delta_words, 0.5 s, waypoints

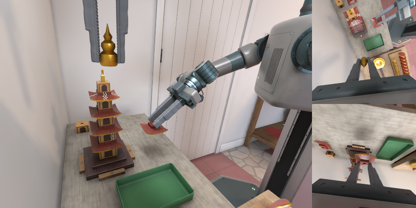R 10 248 484, -69 64 -33, 44 1 -90, 31. L -75 19 259, 0 100 -1, 97 0 23, 26. Base. Camera 396, 2 35 93, 100 -6 0

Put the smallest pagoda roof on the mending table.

R right 4 down 84 away 1 tipaway 0 close 10 L right 0 close 26 B500500500
